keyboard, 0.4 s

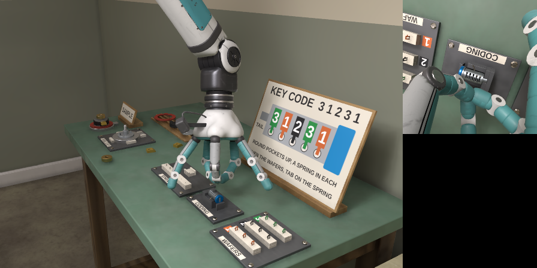R 33 376 706, -1 94 -33, 18 33 93, 0, tips 0 -5 132, 89 -29 145, 6 4 133, -6 5 134, -100 -32 140. Base. Camera 426, 0 36 93, 100 0 0

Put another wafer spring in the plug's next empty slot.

> d1 k1 e21 l7 z7
